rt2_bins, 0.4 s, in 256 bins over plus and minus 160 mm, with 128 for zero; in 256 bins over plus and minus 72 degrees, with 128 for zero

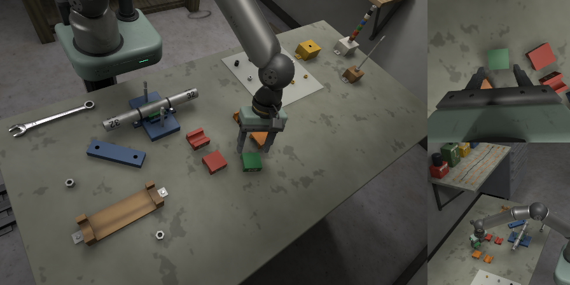R 667 192 49, 26 -13 -96, -44 -90 0, 66. Camera 861 -184 631, -37 41 -83, 54 82 17

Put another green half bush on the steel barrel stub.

0 129 128 125 128 128 128 103
